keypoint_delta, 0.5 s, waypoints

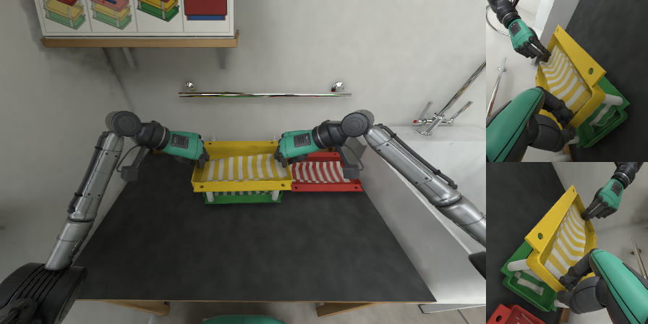R 133 356 378, -1 90 43, -100 -2 2, 0, tips 15 36 125, 26 48 125, 6 50 125, -10 43 56, -22 42 51. L -144 356 371, -1 91 42, -100 0 -3, 0, tips 16 -39 124, 23 -53 125, 7 -52 125, -10 -43 56, -22 -41 51. Base. Head 0 33. Camera 511, 0 69 73, 100 0 0

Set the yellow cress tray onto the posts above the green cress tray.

R500499499500500500500500500t502520493i496492497m499493496r500500500l500500500 L500499499495500500504500501t499485494i499503499m498510494r500500500l501501500 B510500500
